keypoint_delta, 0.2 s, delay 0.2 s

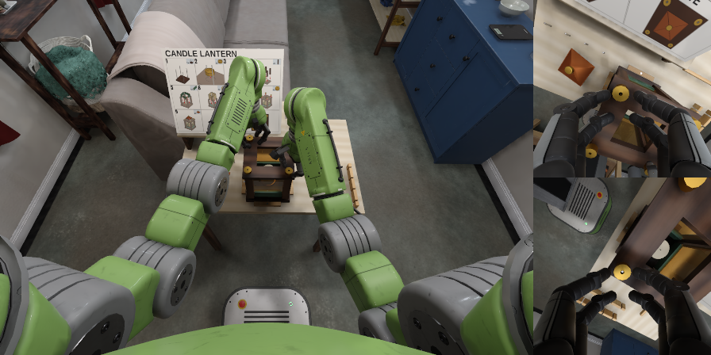R 87 632 405, 0 100 0, -57 0 82, 29, tips 19 -23 146, 18 22 146, -18 17 144, -18 -16 144. L -49 630 513, 0 100 0, 92 0 40, 31, tips 18 23 147, 18 -24 147, -18 -19 145, -18 19 145. Base. Camera 1649, 0 87 50, 100 0 0

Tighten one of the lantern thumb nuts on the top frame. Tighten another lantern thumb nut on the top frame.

R485500507525499542474499459t500499501i500501500m500506502r500494502 L511499514463501533537500465t500500500i500501500m500496501r500504501 B500500500
